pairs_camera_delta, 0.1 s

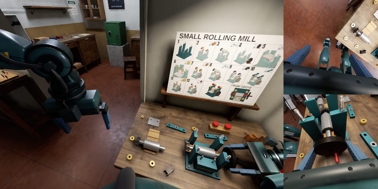R 375 271 449, -78 30 54, 29 -59 75, 83. L -165 99 326, 0 79 61, 99 -8 9, 110. Base. Camera 548, 0 -79 -61

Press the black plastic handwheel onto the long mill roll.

R: position x=-6 y=-1 z=+1 rotation rx=+0.0 ry=-0.1 rz=+0.1 grip=-10 | L: position x=+0 y=+0 z=+0 | base forward=+0 left=+0 turn_left=+0.0
